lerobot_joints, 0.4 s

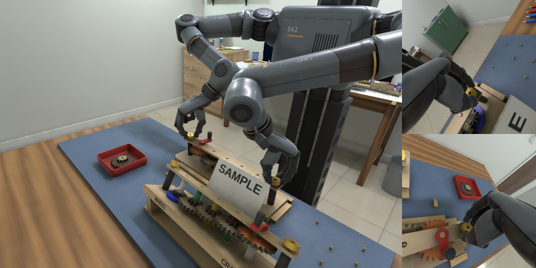R joints 69 62 -92 128 41 -93 131, 506 -159 910, 1 0 -100, 74 -67 0, 18, tips 16 29 123, 25 62 124, 6 64 124, -14 43 56. L joints 83 44 -90 90 112 -102 -148, 504 154 909, 0 -2 -100, 88 -47 1, 17, tips 18 -29 123, 25 -63 125, 6 -63 124, -14 -43 56. Torso joints 671. Camera 959 361 1260, -62 -64 -45, -73 68 3
{"right_j1.pos": 69.2, "right_j2.pos": 62.3, "right_j3.pos": -91.5, "right_j4.pos": 128.4, "right_j5.pos": 40.6, "right_j6.pos": -92.8, "right_j7.pos": 131.0, "right_grip.pos": 19, "right_thumb_x.pos": 15.8, "right_thumb_y.pos": 28.7, "right_thumb_z.pos": 123.4, "right_index_x.pos": 24.9, "right_index_y.pos": 62.4, "right_index_z.pos": 124.1, "right_middle_x.pos": 5.6, "right_middle_y.pos": 63.5, "right_middle_z.pos": 123.8, "right_ring_x.pos": -13.6, "right_ring_y.pos": 42.8, "right_ring_z.pos": 56.2, "left_j1.pos": 83.0, "left_j2.pos": 44.4, "left_j3.pos": -90.1, "left_j4.pos": 90.1, "left_j5.pos": 111.9, "left_j6.pos": -102.2, "left_j7.pos": -148.1, "left_grip.pos": 18, "left_thumb_x.pos": 18.3, "left_thumb_y.pos": -29.4, "left_thumb_z.pos": 123.4, "left_index_x.pos": 25.0, "left_index_y.pos": -63.0, "left_index_z.pos": 124.8, "left_middle_x.pos": 5.6, "left_middle_y.pos": -63.3, "left_middle_z.pos": 124.3, "left_ring_x.pos": -13.6, "left_ring_y.pos": -42.8, "left_ring_z.pos": 56.2, "t1.pos": 671.5}

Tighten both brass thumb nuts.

{"right_j1.pos": 69.8, "right_j2.pos": 60.5, "right_j3.pos": -91.4, "right_j4.pos": 127.1, "right_j5.pos": 43.1, "right_j6.pos": -95.7, "right_j7.pos": 134.7, "right_grip.pos": 3, "right_thumb_x.pos": 17.0, "right_thumb_y.pos": 35.0, "right_thumb_z.pos": 122.2, "right_index_x.pos": 24.9, "right_index_y.pos": 59.7, "right_index_z.pos": 123.6, "right_middle_x.pos": 5.6, "right_middle_y.pos": 61.7, "right_middle_z.pos": 123.4, "right_ring_x.pos": -13.4, "right_ring_y.pos": 42.3, "right_ring_z.pos": 56.2, "left_j1.pos": 83.5, "left_j2.pos": 43.5, "left_j3.pos": -90.7, "left_j4.pos": 90.8, "left_j5.pos": 110.0, "left_j6.pos": -103.3, "left_j7.pos": -150.6, "left_grip.pos": 3, "left_thumb_x.pos": 17.3, "left_thumb_y.pos": -35.0, "left_thumb_z.pos": 121.9, "left_index_x.pos": 25.0, "left_index_y.pos": -59.7, "left_index_z.pos": 123.8, "left_middle_x.pos": 5.6, "left_middle_y.pos": -61.1, "left_middle_z.pos": 123.4, "left_ring_x.pos": -13.4, "left_ring_y.pos": -42.4, "left_ring_z.pos": 56.4, "t1.pos": 671.8}
